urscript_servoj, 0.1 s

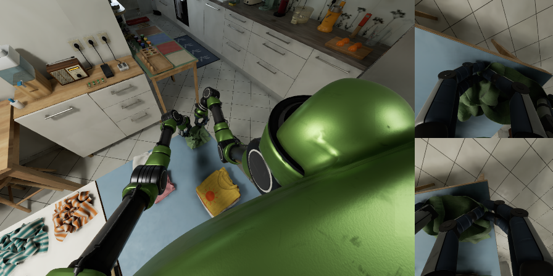R joints 21 25 77 41 -110 85, 590 -347 860, 0 0 -100, -8 -100 0, 0, tips 0 -6 143, 12 7 145, -12 6 145. L joints -37 44 41 30 -56 130, 600 -226 836, -1 0 -100, 24 -97 0, 0, tips 0 6 142, 12 -7 144, -12 -7 145. Torso joints 628. Base. Camera 91 -42 1619, 43 -30 -85, -58 -82 0
servoj([0.3703, 0.4439, 1.3464, 0.7131, -1.9200, 1.4891]) # right
rq_move(255) # right
set_thumb([0.000, -0.006, 0.143]) # right
set_index([0.012, 0.007, 0.145]) # right
set_middle([-0.012, 0.006, 0.145]) # right
servoj([-0.6431, 0.7725, 0.7107, 0.5184, -0.9712, 2.2771]) # left
rq_move(255) # left
set_thumb([0.000, 0.006, 0.142]) # left
set_index([0.012, -0.007, 0.144]) # left
set_middle([-0.012, -0.007, 0.145]) # left
set_torso([0.628])
set_base([0.000, 0.000, 0.0000])

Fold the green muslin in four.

servoj([0.3715, 0.4363, 1.3721, 0.7226, -1.9207, 1.5023]) # right
rq_move(254) # right
set_thumb([0.000, -0.001, 0.141]) # right
set_index([0.012, 0.002, 0.143]) # right
set_middle([-0.012, 0.001, 0.143]) # right
servoj([-0.6428, 0.7379, 0.7963, 0.5019, -1.0060, 2.2888]) # left
rq_move(254) # left
set_thumb([0.000, 0.003, 0.141]) # left
set_index([0.012, -0.005, 0.143]) # left
set_middle([-0.012, -0.003, 0.144]) # left
set_base([0.000, 0.000, 0.0001])
